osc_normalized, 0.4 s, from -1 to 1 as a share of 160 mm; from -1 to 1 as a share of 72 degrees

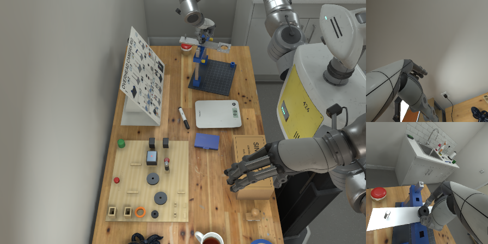R 281 -656 239, 3 1 -100, -86 -51 -3, 11, tips 15 31 134, 20 69 135, 7 48 68, -11 46 61. L 384 288 659, 49 3 -87, -87 -1 -49, 104, tips 9 10 133, 25 -112 135, 6 -113 135, -11 -113 131. Base. Camera 571 540 1229, -9 -58 -81, -99 16 0

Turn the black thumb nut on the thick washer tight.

[-0.004, 0.005, 0.000, 0.005, 0.000, -0.563, 1.00, 0.006, 0.003, -0.001, 0.000, 0.000, 0.000, 0.000, 0.000, 0.000, 0.000, 0.000, 0.000, 0.003, -0.001, 0.000, 0.000, 0.000, 0.000, -1.00, 0.000, 0.000, 0.000, 0.000, 0.000, 0.000, 0.000, 0.000, 0.000, 0.000, 0.000, 0.000, 0.000, 0.000, 0.000]
